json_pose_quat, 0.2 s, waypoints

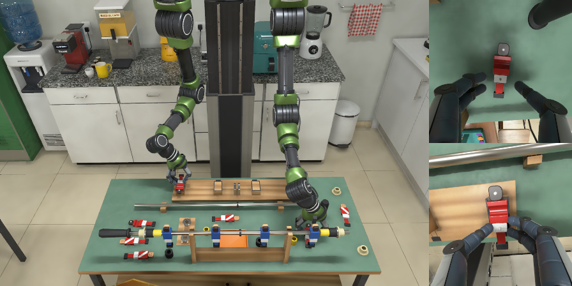R 311 -240 920, 0 2 -100, -1 -100 -2, 23, tips 0 -21 146, 12 20 146, -12 18 146. L 578 308 894, 0 0 -100, 19 98 0, 47, tips 0 33 145, 12 -32 146, -12 -32 147. Base. Camera 1413 -15 2022, -78 -4 -62, -2 100 -3
{"right": {"position": [0.311, -0.240, 0.920], "rotation": [0.009, -1.000, 0.003, 0.000], "gripper": 0.023, "thumb": [0.000, -0.021, 0.146], "index": [0.012, 0.020, 0.146], "middle": [-0.012, 0.018, 0.146]}, "left": {"position": [0.578, 0.308, 0.894], "rotation": [0.000, 0.096, 0.995, -0.003], "gripper": 0.047, "thumb": [0.000, 0.033, 0.145], "index": [0.012, -0.032, 0.146], "middle": [-0.012, -0.032, 0.147]}, "base": [0.000, 0.000, 0.000]}

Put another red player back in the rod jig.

{"right": {"gripper": 0.031, "thumb": [0.000, -0.026, 0.146], "index": [0.012, 0.025, 0.146], "middle": [-0.012, 0.022, 0.146]}, "left": {"position": [0.577, 0.309, 0.869], "rotation": [-0.001, 0.092, 0.996, -0.003], "thumb": [0.000, 0.032, 0.145], "index": [0.012, -0.031, 0.147], "middle": [-0.012, -0.031, 0.147]}, "base": [0.001, -0.001, 0.000]}
